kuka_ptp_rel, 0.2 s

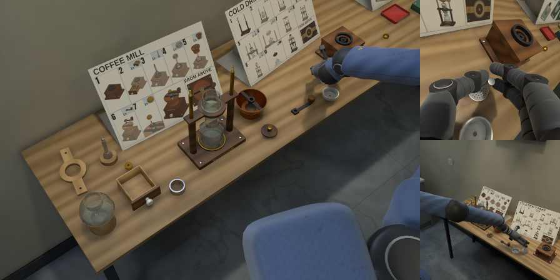R joints 95 76 -130 83 -26 -40 -155, 761 -955 855, 47 -63 -62, -54 -76 37, 2, tips 0 -13 177, 15 9 177, -15 14 178. Torso joints 751. Base. Camera 51 143 2059, 47 -36 -81, -61 -79 0

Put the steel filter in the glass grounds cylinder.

GRIP(0.0)
